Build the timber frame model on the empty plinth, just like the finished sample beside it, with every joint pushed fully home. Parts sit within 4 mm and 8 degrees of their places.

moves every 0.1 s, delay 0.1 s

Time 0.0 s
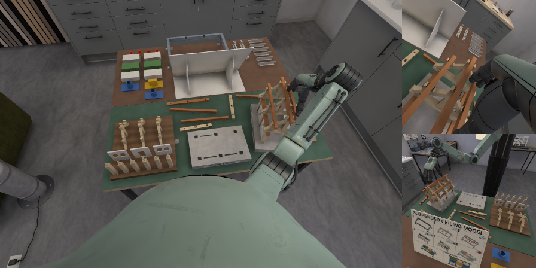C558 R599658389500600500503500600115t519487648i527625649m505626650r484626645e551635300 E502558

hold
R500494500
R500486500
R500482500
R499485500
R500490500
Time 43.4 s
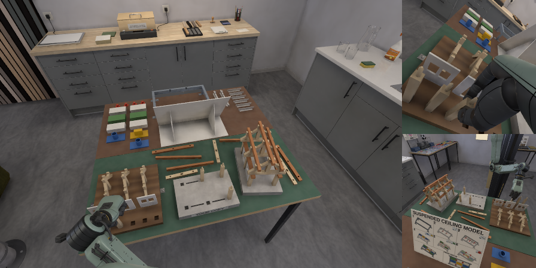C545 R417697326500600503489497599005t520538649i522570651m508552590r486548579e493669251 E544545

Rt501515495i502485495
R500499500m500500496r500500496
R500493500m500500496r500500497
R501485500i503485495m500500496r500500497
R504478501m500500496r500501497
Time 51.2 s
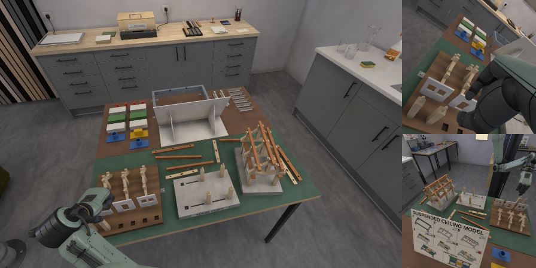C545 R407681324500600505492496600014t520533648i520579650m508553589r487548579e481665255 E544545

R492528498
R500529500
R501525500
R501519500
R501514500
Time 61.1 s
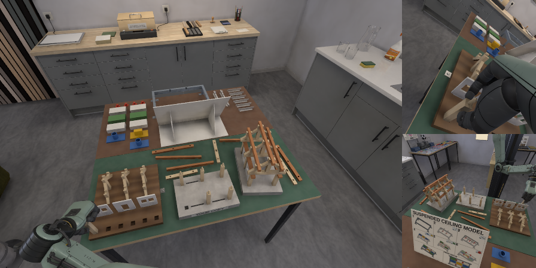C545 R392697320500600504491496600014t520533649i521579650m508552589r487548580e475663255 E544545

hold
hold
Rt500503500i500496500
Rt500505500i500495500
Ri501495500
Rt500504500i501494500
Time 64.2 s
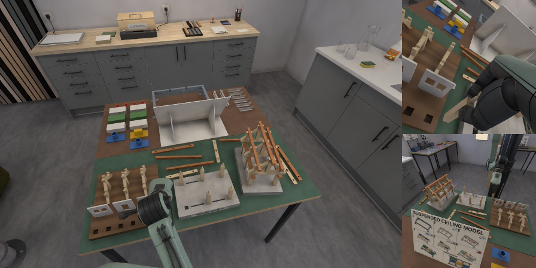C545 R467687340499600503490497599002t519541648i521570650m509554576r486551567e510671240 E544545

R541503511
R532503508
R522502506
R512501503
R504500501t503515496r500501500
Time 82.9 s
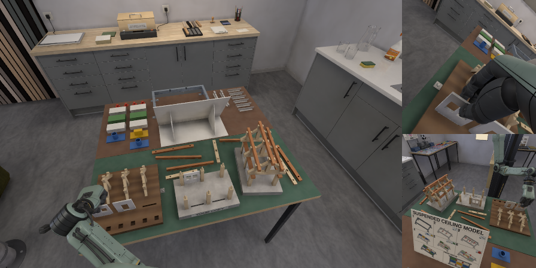C545 R395697337498600508475492597002t519546649i531566651m509567650r487548579e478664259 E544545

Rt502517494i498492497m499493496
R500498500m499492496r500500496
R500493500i499492497r500500497
R500486500r500500497
R500479500r500501497
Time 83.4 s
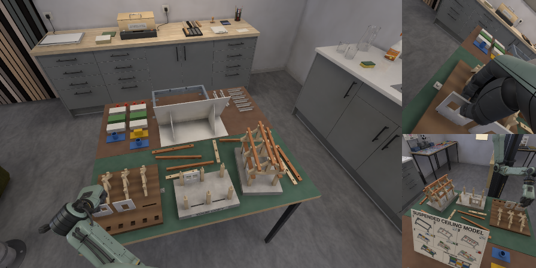C545 R395695337498600508475492597000t519547649i531566650m507566650r487549573e478663260 E544545

R500473500
R500462500r500501497
R502453500
R509451502i498492497r500501498
R518454504
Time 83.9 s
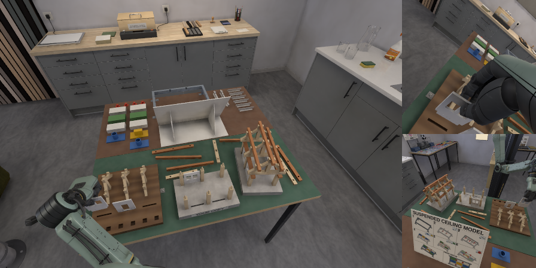C545 R396675337497600509475491596000t519547649i531566650m507566650r487550569e473661263 E544545

R531465505r500502498
R542476507
R549487508
R552495508
R552499508
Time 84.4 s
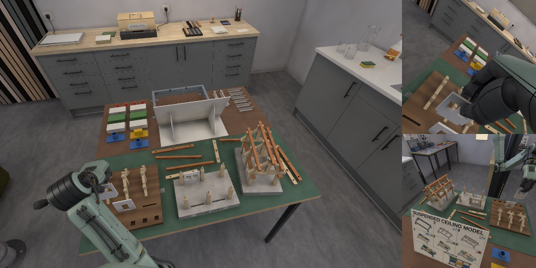C545 R416661341497600509475491596000t519547649i531566650m507566650r487552567e481663265 E544545

R552499509
R551498509
R551498509
R551498508
R552498508
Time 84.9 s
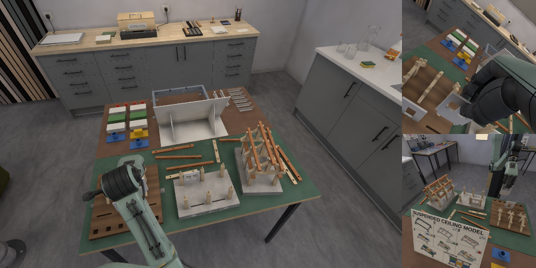C545 R445660346497600508475491596000t519547649i531566650m507566650r487552567e494667263 E544545

R551498508
R551498509
R551498509
R551499508
R550498508
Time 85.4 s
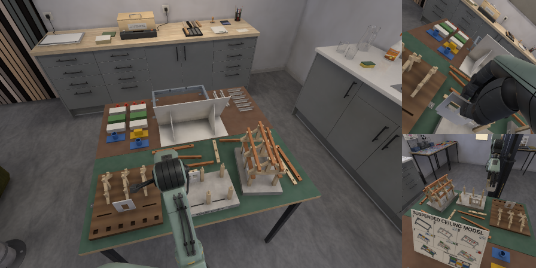C545 R474659351497600508475491596000t519547649i531566650m507566650r487552567e504668263 E544545

R550498509
R551498509
R551498508
R551501508
R549507508
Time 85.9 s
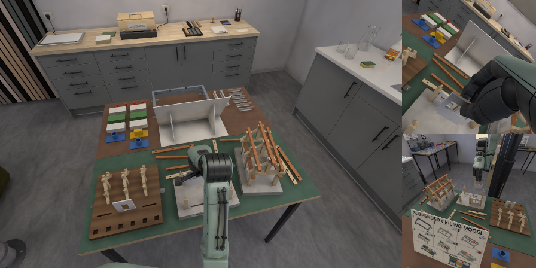C545 R502658355497600508475491596000t519547649i531566650m507566650r487552567e513667266 E544545

R542519507
R533533506
R520543503
R508548501
R501544500
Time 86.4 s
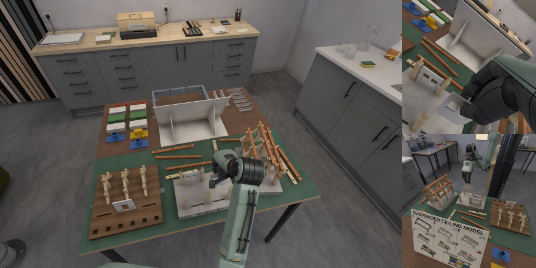C545 R520674359497600508475492597000t519547649i531566650m507566650r487552567e515669257 E544545

R498537499
R498526499
R499516500
R499508500
hold
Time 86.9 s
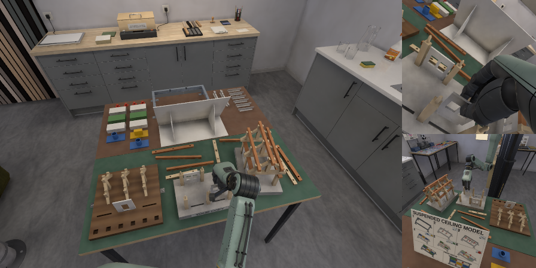C545 R520689359498600508475492597000t519547649i531566650m507566650r487552567e513670250 E544545

hold
hold
R501500497500501500500
R501501494499502500500
R501501492499502500500
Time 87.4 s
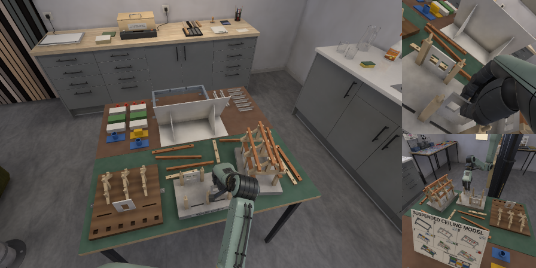C546 R520690358498600508476492597000t519547649i531566650m507566650r487552567e513670249 E544545

R501501491
R501501491
R501501492
R502502495
R501504499
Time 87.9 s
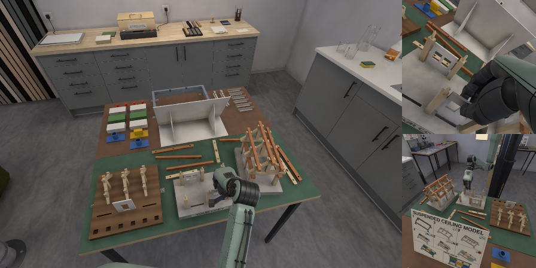C545 R521691353498600507477492597000t519547649i531566650m507566650r487552567e512671245 E544545

R501505501
R501505502
R500506501
R500507499
R500506499
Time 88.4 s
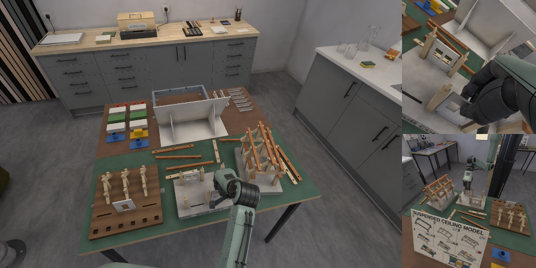C545 R521694354498600507477493597000t519547649i531566650m507566650r487552567e512671244 E544545

R500504500
R500503500
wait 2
R500501500t501508497i499495498m500496498
Rt500501500i500499500m500499500
Rt500499500i500501500m500501500
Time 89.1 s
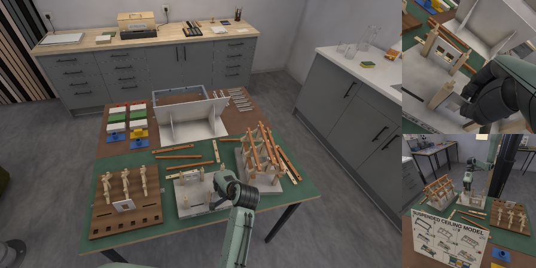C545 R521695354498600507477492597003t519545649i531567650m508567650r487552567e512671244 E544545

Ri500501500
Ri500501500m500501500
Rt500499500i500502500m500502500
Rt500495500i500505500m500505500r500500501
Rt501492500i500506500m500507500r500498505
Rt501495500m500505500r500498506
Rm500501500r500499506
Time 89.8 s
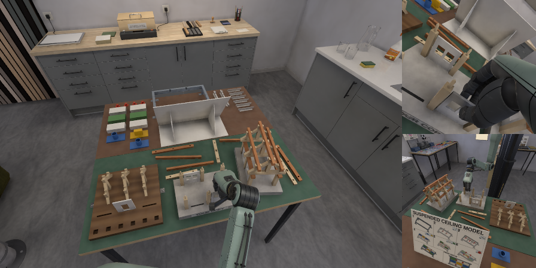C545 R521695353498600507477493597015t519539649i531573650m508574650r487551570e512671244 E544545

Rr500499506
Rr500499506
R500495500r500499504
R500486500r500499502
R496475500
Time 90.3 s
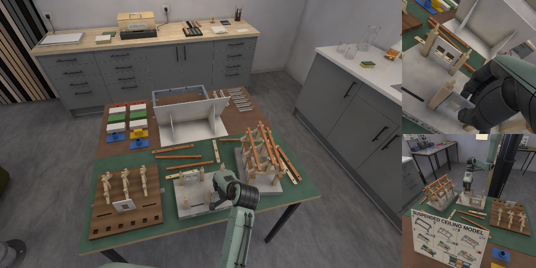C545 R521694353498600507477493597017t519538649i531574650m508574650r487549579e512671245 E544545

R490466499
R478466498
R463474497
R453485495
R449494495
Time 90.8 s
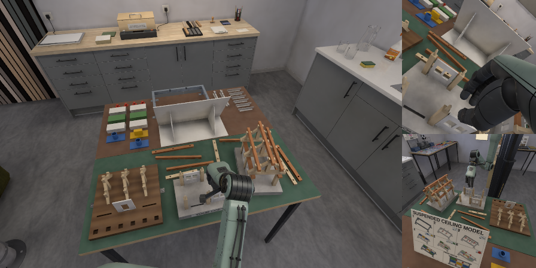C545 R509678352498600507478492597016t519538649i531574650m508574650r487548579e511670248 E544545

R448498495
R449500495
R449501495
R448501495
R448500495
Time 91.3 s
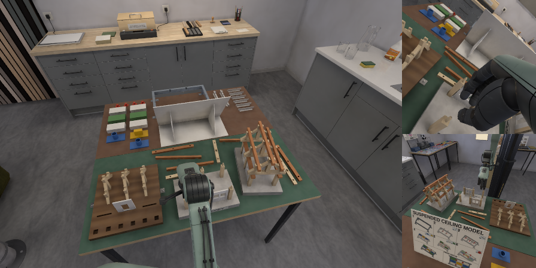C545 R480678349499600507478493597016t520538649i531574650m508574650r487548579e508670248 E544545

R449501495
R449501495
R449500496
R449501495500499501500
R448501495
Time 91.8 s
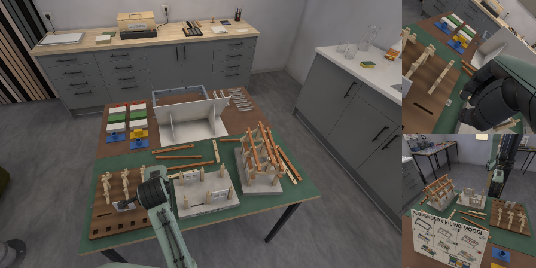C545 R448678346499600507477493597016t520538649i531574650m508574650r487548579e501669253 E544545

R449501495
R449502495
R453507495
R460513496
R473521498
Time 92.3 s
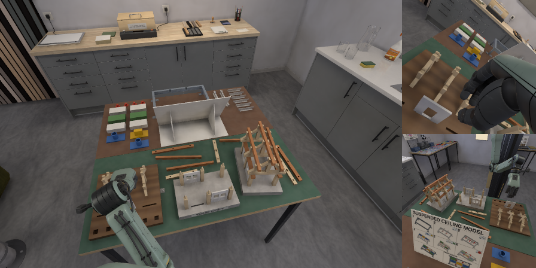C545 R424681343499600507477493597016t520538649i531574650m508574650r487548579e489667259 E544545

R489528499
R499528499
R503525500
R502519500
R501513500
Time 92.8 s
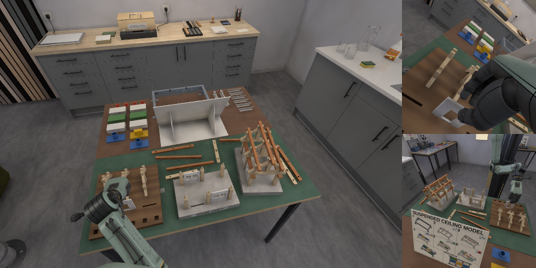C545 R418695343498600507477493597016t520538649i531574650m508574650r487548579e491668256 E544545

R500508500
hold
hold
hold
Rt500505500i500495500m501497500
Rt500506500i500494500m501495500
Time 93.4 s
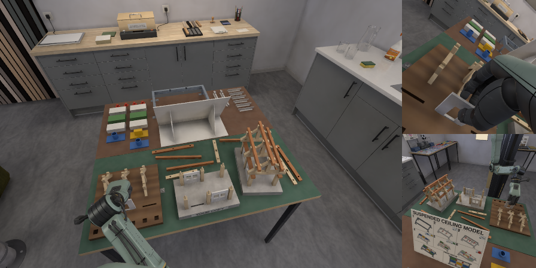C545 R418697343498600507477492597016t520539649i531574650m508573650r487548579e492668255 E544545

Rt500506500i499493500m500495500
Rt500506500i499493500m500495500
Rt500506500i500494500m500495500
Rt500501499i500498499m500495500
Rt500506498i499495498m500498499
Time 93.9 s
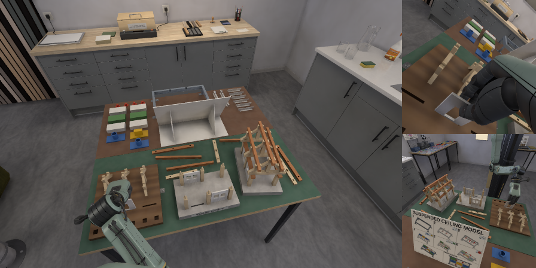C545 R418697343498600507477492597002t520545650i531565651m509566651r487548579e492668256 E544545

Rt501513495i498493497m499497497r500500498
Rt502519494i498491497m499495497r500500496
Rt502518494m499494497
R501496500r500500496
R501490500i498490496r500500497
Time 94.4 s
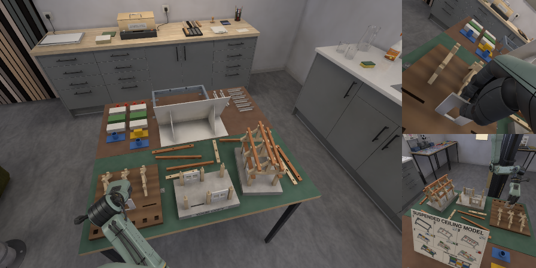C545 R419697343498600507477492597000t520547649i531565651m508566650r487548576e492668256 E544545

R504484500r500500497
R510480501r500501497
R522480503
R538484504r500501497
R549488505
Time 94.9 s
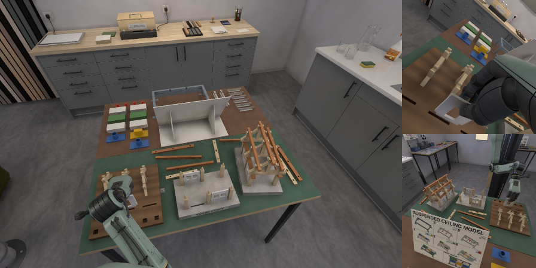C545 R429687344498600508477492597000t519546649i531564650m508566650r487549570e495668255 E544545

R552490506r500501498
R552492506
R551493506r500502499
R551493506501500499500
R551493506
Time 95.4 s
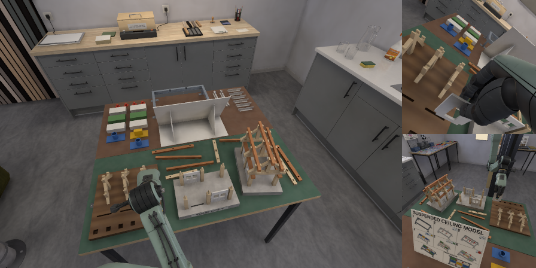C545 R458682348497600508477492597000t519546649i531564650m508566650r487552568e505670249 E544545

R552493506
R552493506
R551496507
R550501507
R544509505
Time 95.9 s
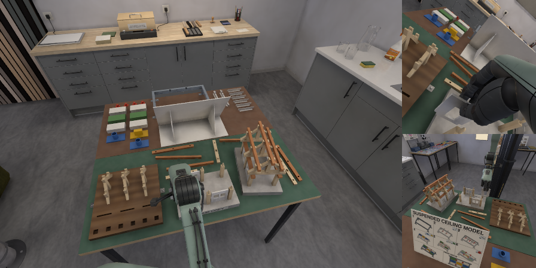C545 R483680351497600508476491597000t519546649i531564650m508566650r487552568e509671246 E544545

R531519504
R518523502
R507519501
R502511500
R500504500
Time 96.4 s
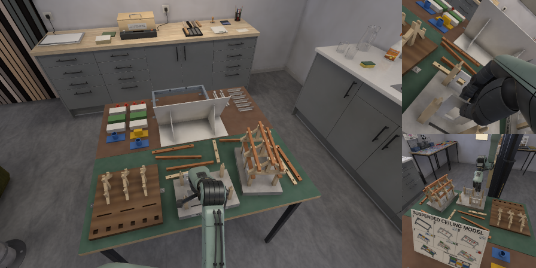C545 R496689353498600508477492597000t519546649i531564650m508566650r487552568e510671242 E544545

hold
hold
R500500499500501500500
R500501498500502500500
R500501498499503500500
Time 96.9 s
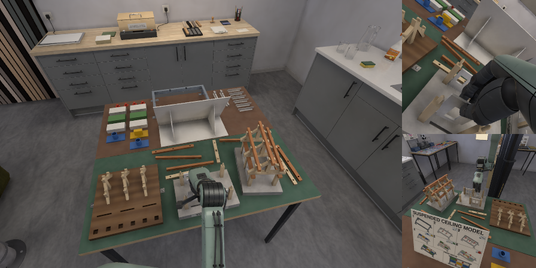C545 R496690352498600508478492597000t519546649i531564650m508566650r487552568e510671241 E544545

R501500498499504500500
R501500497500503499500
R501501495500503499500
R500501493
R501501492
